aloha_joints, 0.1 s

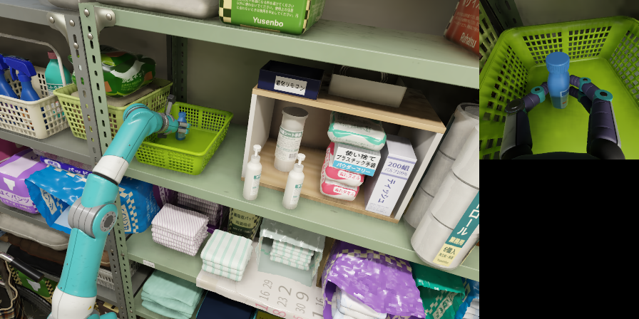R joints 48 18 38 -19 71 71, 413 -391 1439, 60 -67 -44, -74 -67 0, 23, tips 0 -19 122, 10 19 123, -10 18 123. Torso joints 582. Camera -474 -115 1890, 74 -43 -52, -45 -89 10
[0.836, 0.322, 0.655, -0.340, 1.233, 1.233, 0.21, 0.000, -0.019, 0.122, 0.010, 0.019, 0.123, -0.010, 0.018, 0.123, 0.582]

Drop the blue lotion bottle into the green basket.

[0.836, 0.321, 0.658, -0.339, 1.230, 1.234, 0.09, 0.000, -0.017, 0.121, 0.010, 0.018, 0.122, -0.010, 0.017, 0.122, 0.582]
